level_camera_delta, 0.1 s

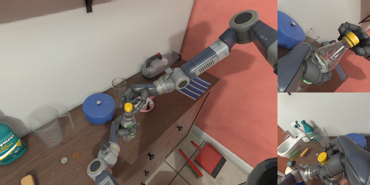R -7 489 405, -47 42 -77, -85 -1 52, 26, tips 15 18 124, 15 76 125, 6 43 75, -10 40 66, -22 39 59. L 23 587 419, 84 0 53, 53 0 -84, 34, tips 19 -25 123, 21 -84 126, 5 -63 127, -12 -71 121, -26 -90 109. Camera 696, 5 70 71, 100 -7 0

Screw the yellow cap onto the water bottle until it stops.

R501500498500492500500t500500500i500500500m500501499r500500500l500499499 L503500499500505499485t497485497i500500500m500511496r500501501l500502501
